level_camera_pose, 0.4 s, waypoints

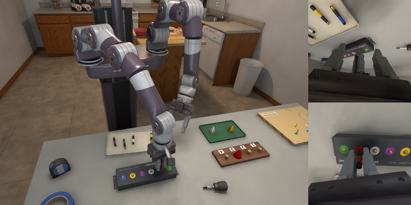R 46 609 439, 1 100 -1, -89 1 -46, 19. L 116 549 595, -26 83 -49, 85 -4 -52, 64. Camera 672, 2 57 82, 100 -3 0
R511652360501600499411501454019 L529637399474583451585496448064

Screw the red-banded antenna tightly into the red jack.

R512652360501600499411501454004
